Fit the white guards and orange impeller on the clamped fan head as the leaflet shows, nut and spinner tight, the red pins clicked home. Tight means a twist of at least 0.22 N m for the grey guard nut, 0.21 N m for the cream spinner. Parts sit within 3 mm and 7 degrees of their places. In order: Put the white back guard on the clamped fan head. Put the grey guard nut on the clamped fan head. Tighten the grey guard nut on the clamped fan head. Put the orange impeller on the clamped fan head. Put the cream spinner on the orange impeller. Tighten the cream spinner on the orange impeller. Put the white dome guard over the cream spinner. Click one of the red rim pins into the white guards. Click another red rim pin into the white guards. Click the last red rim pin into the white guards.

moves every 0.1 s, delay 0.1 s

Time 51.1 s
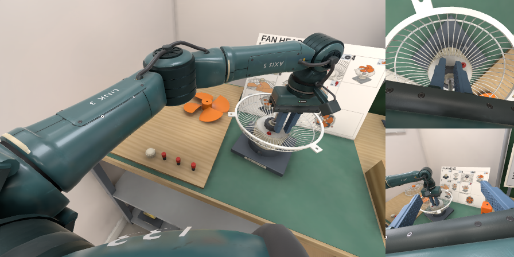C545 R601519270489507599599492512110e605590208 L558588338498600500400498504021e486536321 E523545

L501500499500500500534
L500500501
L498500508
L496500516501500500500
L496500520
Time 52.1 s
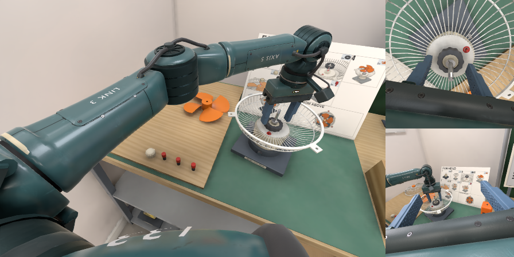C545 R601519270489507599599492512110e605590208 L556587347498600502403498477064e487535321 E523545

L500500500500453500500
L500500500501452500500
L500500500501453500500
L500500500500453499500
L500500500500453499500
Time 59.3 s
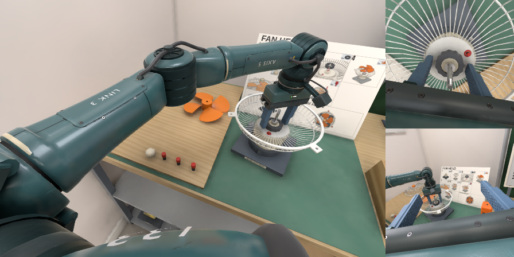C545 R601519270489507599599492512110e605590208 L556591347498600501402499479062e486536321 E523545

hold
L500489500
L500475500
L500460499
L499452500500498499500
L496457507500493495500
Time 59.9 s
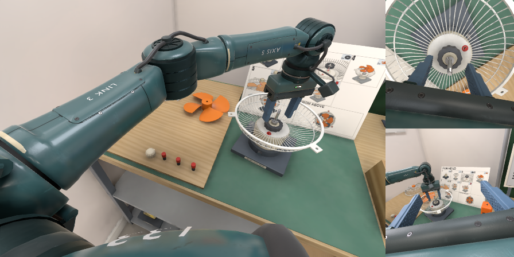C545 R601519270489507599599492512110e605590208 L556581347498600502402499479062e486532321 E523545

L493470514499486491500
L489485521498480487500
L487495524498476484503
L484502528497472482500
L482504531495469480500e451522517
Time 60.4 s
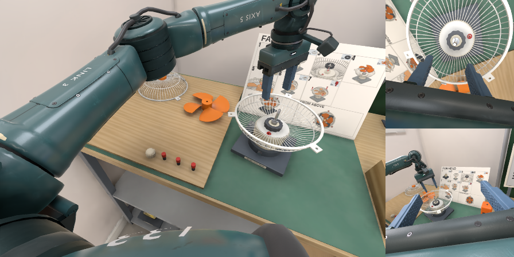C545 R601519270488507599599492512110e605590208 L552567355517599502413516453062e473527327 E523545

L479506533494467480500
L477508534493467480500
L475510533492467481500
L473513533491467481500
L471516533492467481500
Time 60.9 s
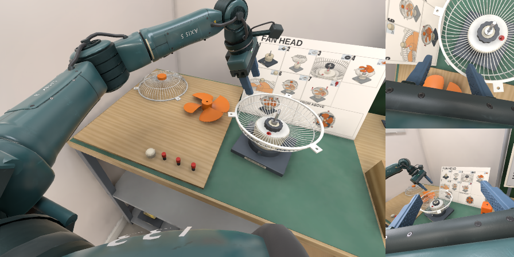C545 R601519270488507599599492512110e605590208 L541571372548587512465531412065e448539333 E523545

L469519533492467482500
L467523533491467482500
L465526533491467482500
L464528531493468483500
L466527527494471484500
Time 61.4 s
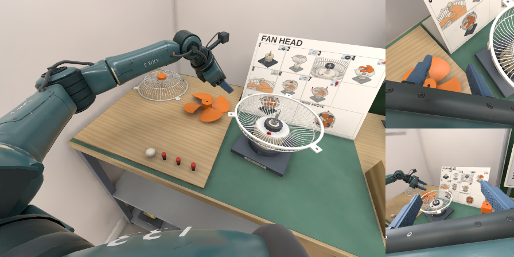C545 R601519270488507599599492512110e605590208 L524582390562571534532517407065e427551330 E523545

L471524521496476487500
L478518515497483491500
L489510508498491495500
L496503503
L500500501500499500500
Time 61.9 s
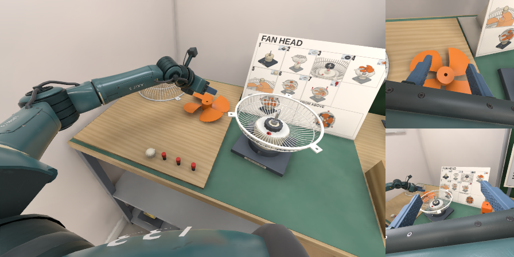C545 R601519270489507599599492512110e605590208 L511593399559562552566500425065e418558326 E523545

hold
hold
L501509500500500501500
L502520499500501502500
L502529499
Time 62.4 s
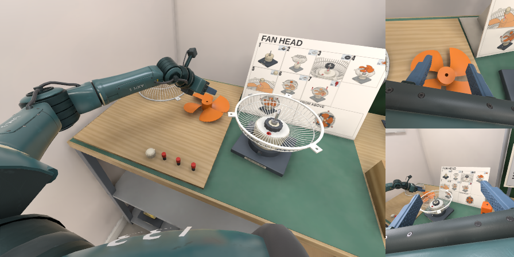C545 R601519270489507599599492512110e605590208 L512594400559562553567500425065e419559326 E523545

L502531500
L501526500
L500517500
L500508500
hold
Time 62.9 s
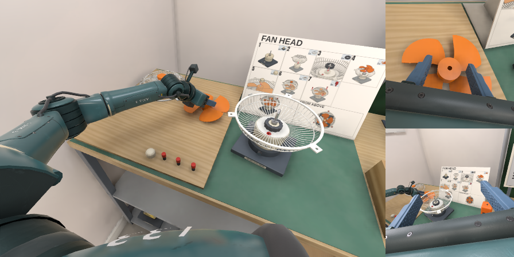C545 R601519270489507599599492512110e605590208 L512608400558563552566501425065e421564325 E523545

L500500500
L500499500500500500460
L500499500500500500460
L500500500500500500460
L500500500500500500460
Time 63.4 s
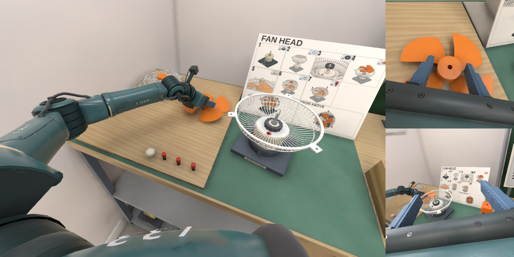C545 R601519270489507599599492512110e605590208 L512608399558563552566501425053e421564325 E523545

L500500500500500500460
L500500500500500500490
L500500500500500500490
L500500500500500500490
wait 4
L500490500
L501479499
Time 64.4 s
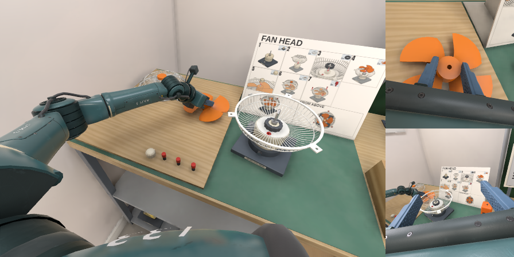C545 R601519270489507599599492512110e605590208 L512608399558563552566501425042e421564325 E523545

L504464496499502501500e497482506
L507456492497503502500
L512452488495505504500
L516453484493506505500
L518453482492507504500
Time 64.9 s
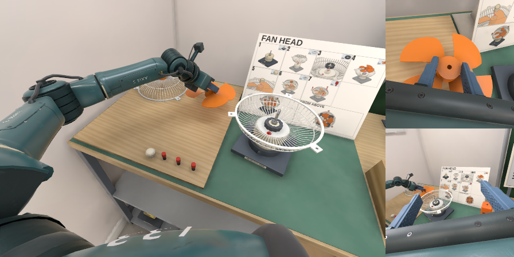C545 R601519270489507599599492512110e605590208 L516587395558568545562500421042e421555327 E523545

L517455482493507504500
L518456481493507504500
L520455479494508503500
L521457477494509502500
L522459475495509502500
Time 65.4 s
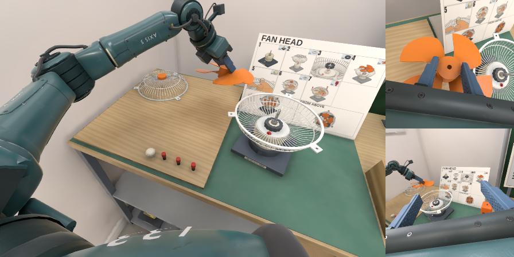C545 R601519270489507599599492512110e605590208 L526563385558577529551494414042e430543332 E523545

L525462473496509501500
L527465470497510500500
L530472467498511498500
L532480464500511496500
L533494462504511493500
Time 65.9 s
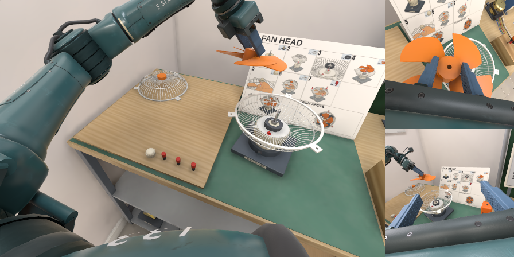C545 R601519270489507599599492512110e605590208 L540545369561578513535488407042e442533333 E523545

L533506462507510491500
L530519465508508490500
L526527470509506490500
L519533477508504492500
L512535485506502495500
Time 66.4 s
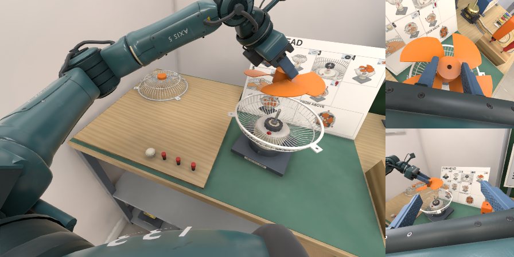C545 R601519270488507599599492512110e605590208 L556553350575565512518497402042e444541333 E523545

L505531493503501497500
L501524498
L500514500
L500505500
hold
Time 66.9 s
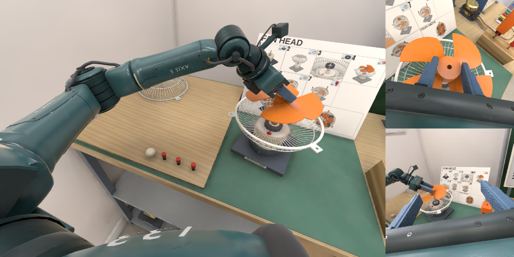C545 R601519270489507599599492512110e605590208 L558565347578562514517500401042e442550332 E523545

hold
L504505501498499502500
L507510502496499503500
L506511501497499502500
L501508501
L499507500
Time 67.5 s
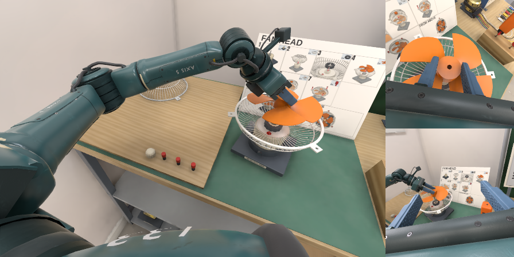C545 R601519270489507599599492512110e605590208 L560568348575564512518497402042e445551332 E523545

L499508500
L500509500499500501500
hold
hold
L500504500
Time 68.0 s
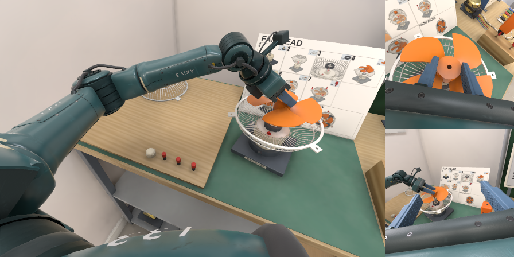C545 R601519270489507599599492512110e605590208 L560569348577563512518497402042e445552332 E523545

L500500500
L500495500
L500491499e499493501
L500492499e499493501
L500497500
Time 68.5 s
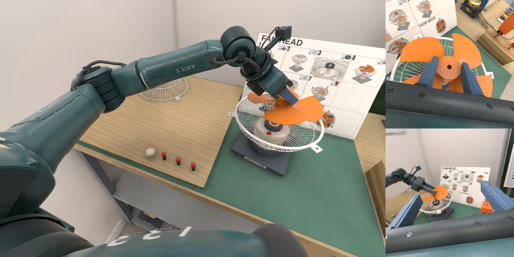C545 R601519270488507599599492512110e605590208 L560567348575564512518497402042e445550332 E523545

hold
hold
L497502498502498499500
L495504497504497498500
L496507497503498498500
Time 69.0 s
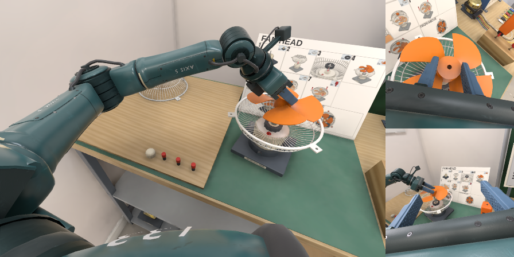C545 R601519270489507599599492512110e605590208 L559567347576563515520499402042e445550332 E523545

L498508499
L500508500
L500507500
hold
L500502500
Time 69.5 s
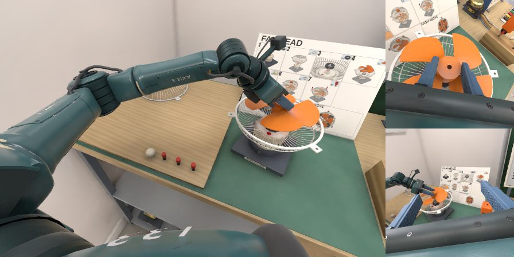C545 R601519270489507599599492512110e605590208 L558571347577562516521500402042e442552332 E523545

hold
hold
L500507501
L500514501
L499518501
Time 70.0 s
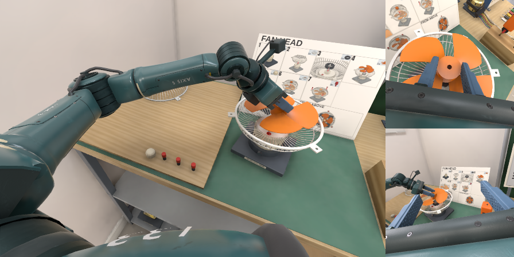C545 R601519270489507599599492512110e605590208 L558573347576562516521500402042e442553332 E523545

L499518501
L500516501
L500512501
L499506501
hold
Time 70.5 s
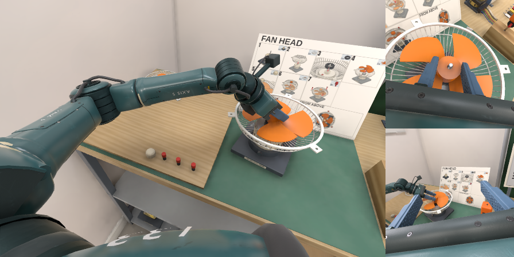C545 R601519270489507599599492512110e605590208 L558580347577562516521500402042e442557331 E523545

L499503501500499501500
hold
hold
L499502501
L500500501500500501512
hold
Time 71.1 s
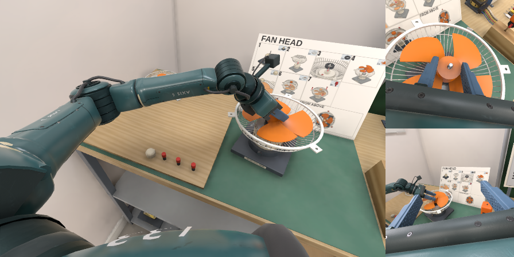C545 R601519270489507599599492512110e605590208 L558580347577562517521500402042e442557331 E523545

hold
L500499500
hold
hold
hold
L500490500
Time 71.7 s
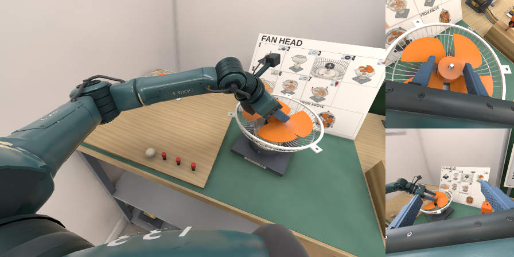C545 R601519270489507599599492512110e605590208 L558580347576562517521500402054e442557331 E523545

L499479499
L492469499499499502500
L482469499497496504500
L468486500496493507500
L455508499494491510500e471490499
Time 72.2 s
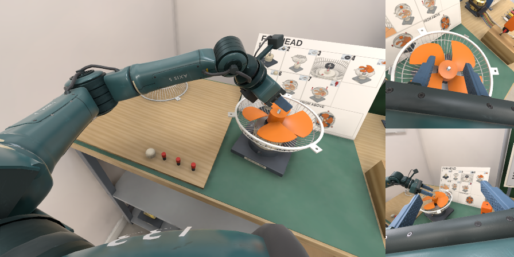C545 R601519270489507599599492512110e605590208 L554569347574565518524499403054e440551332 E523545

L448519499493489512500
L447521499493488512500
L448521498492489512500
L448521497492489512500
L447521496492488512500
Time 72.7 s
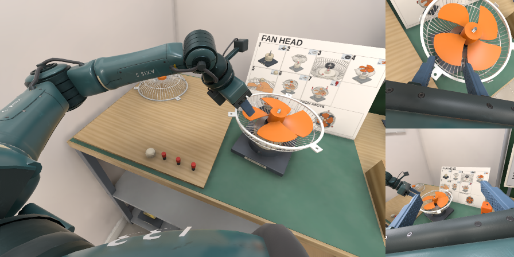C545 R601519270488507599599492512110e605590208 L528576347556580522543495410054e424548330 E523545

L448521495491488512500
L449520494491489512500
L450520494491489512500
L449520494491488512500
L449519493491488512500e474494486
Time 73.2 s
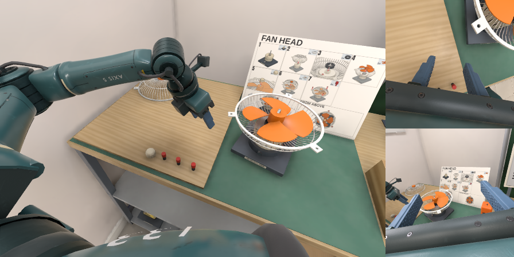C545 R601519270488507599599492512110e605590208 L501586344533592519563494422054e409547324 E523545

L449518493491488512500
L451518492491489511500
L452518491491489510500
L453516491491489510500
L461513492492491509500
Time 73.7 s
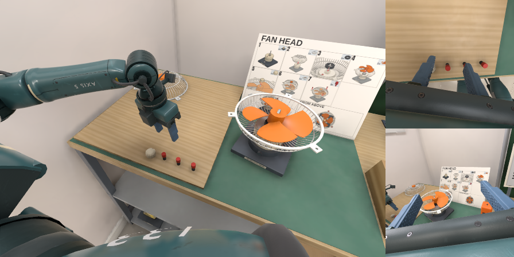C545 R601519270488507599599492512110e605590208 L474596340510599508579497439054e395545316 E523545

L472510495494493507500
L485505498
L495502499
hold
hold
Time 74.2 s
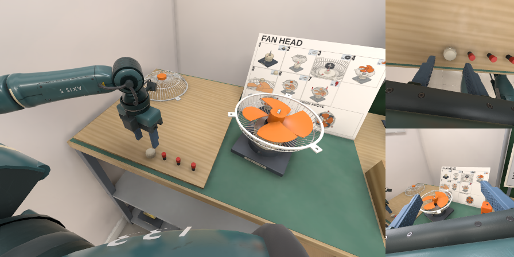C545 R601519270489507599599492512110e605590208 L461600338500600500585500447054e390544311 E523545

hold
hold
L500509500
L500519499500499500500
L500527499
L499529500
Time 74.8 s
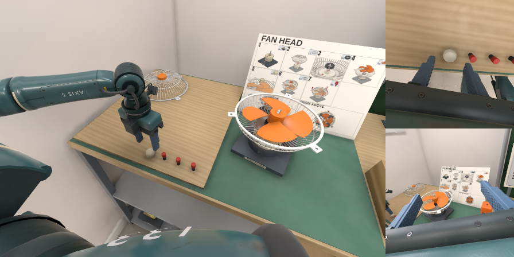C545 R601519270489507599599492512110e605590208 L461604337500600500585500448054e390545311 E523545

L499524500
L500516500
L500508500
hold
hold
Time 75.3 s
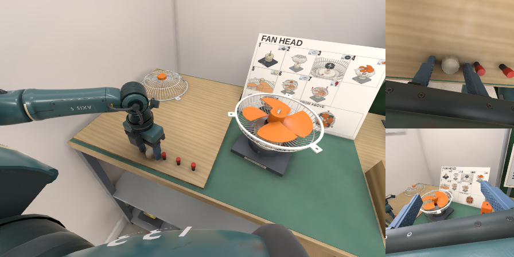C545 R601519270489507599599492512110e605590208 L461615337500600500585500448054e391549311 E523545

L500500500500500500460
L500500500500500500460
L500500500500500500460
L500500500500500500460
L500500500500500500467
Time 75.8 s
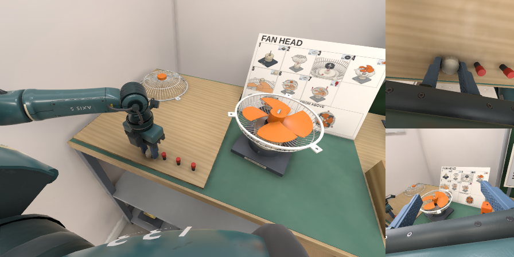C545 R601519270489507599599492512110e605590208 L461615337500600500585500448032e391549311 E523545

hold
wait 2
L501490500
L503479500
L512469500499497501500
L523464500497493501500e519494518
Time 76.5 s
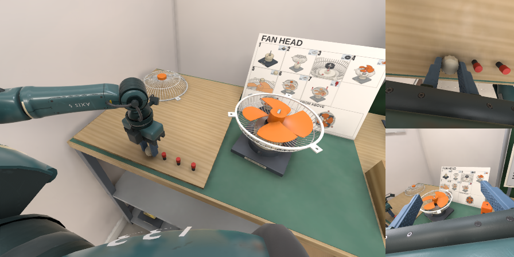C545 R601519270489507599599492512110e605590208 L461611337500600500585500448031e391548311 E523545

L535466500495490501500e531494526
L542471501495488501500
L546475501496487502500
L546476501496487501500
L547475502497486501500
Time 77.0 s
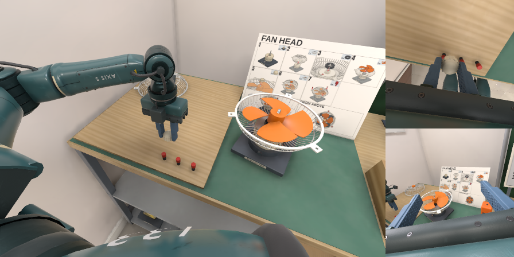C545 R601519270489507599599492512110e605590208 L479594338498600494594500465031e407545324 E523545

L547476503498486501500
L547478503498487501500
L548478504499487501500e546480511
L548479505500486501500e547476508
L549480505501486501500
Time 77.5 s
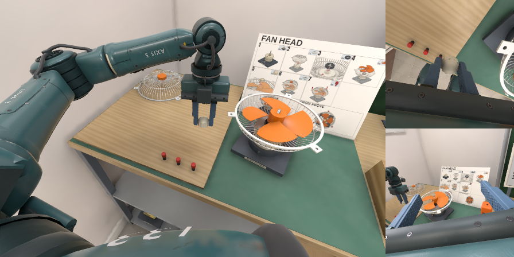C545 R601519270489507599599492512110e605591208 L505582339497599489599501490031e433540332 E523545

L549482505501486501500
L549481506502486501500
L548483506503486501500
L549484507504486500500
L551486508504485500500
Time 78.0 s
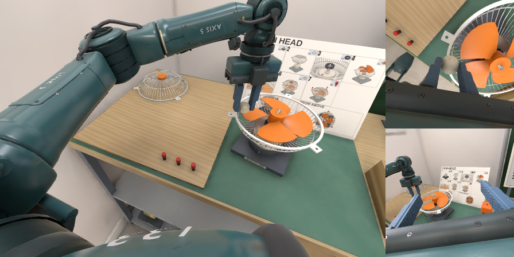C545 R601519270489507599599492512110e605590208 L531571342497600492599504516031e460531332 E523545

L549488509505485499500
L543498508505487499500
L534509507504490499500
L520517505503495499500
L507520503502498500500
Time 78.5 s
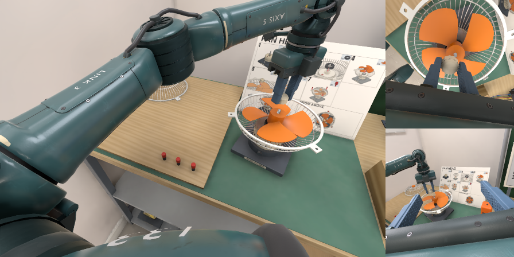C545 R601519270489507599599492512110e605590208 L555568346499600499592501540031e486526321 E523545

L500514501
hold
L500501501
hold
hold
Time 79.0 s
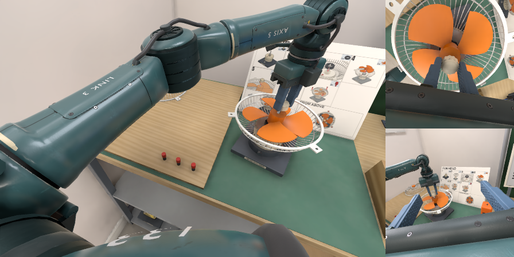C545 R601519270489507599599492512110e605590208 L557574347499600500591500542031e487529320 E523545

L498504501
L497507501
L498509501501500501500
L499509501
L500506500500500500500
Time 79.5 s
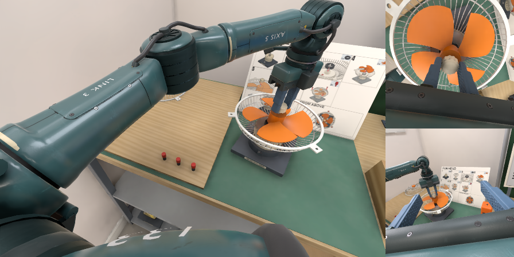C545 R601519270489507599599492512110e605590208 L556576347499600501591501542031e486530321 E523545

hold
hold
L500502500500521500500
L500502500500543500500
L500502500500552500500
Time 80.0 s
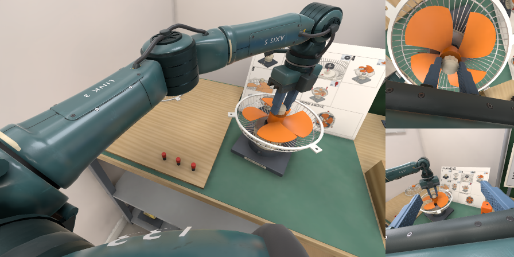C545 R601519270489507599599492512110e605590208 L556577347499600501595501531031e486530321 E523545

L500502501500552500500
L500502501500553500500
L500502501500553499500
L500502500500553499500
L500502500500552499500
